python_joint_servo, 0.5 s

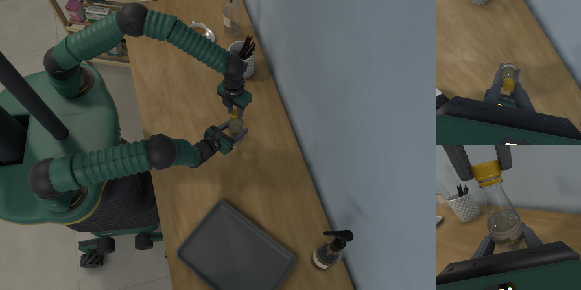R joints -4 79 18 94 -28 -50 -14, 612 98 837, 68 61 -41, 67 -74 0, 57. L joints 2 54 24 71 -23 59 -108, 600 86 969, 0 0 -100, 73 -68 0, 31. Torso joints 708. Camera 546 -618 2172, -1 44 -90, 99 -9 -6
right.servo_j([-0.067, 1.377, 0.322, 1.646, -0.496, -0.873, -0.239])
right.gripper.move(0.057)
left.servo_j([0.030, 0.949, 0.416, 1.234, -0.395, 1.032, -1.889])
left.gripper.move(0.031)
torso.move(0.708)

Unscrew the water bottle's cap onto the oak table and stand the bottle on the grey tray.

right.servo_j([-0.066, 1.376, 0.322, 1.651, -0.493, -0.883, -0.243])
right.gripper.move(0.053)
left.servo_j([-0.088, 0.914, 0.205, 1.240, -0.195, 1.001, -0.998])
left.gripper.move(0.001)
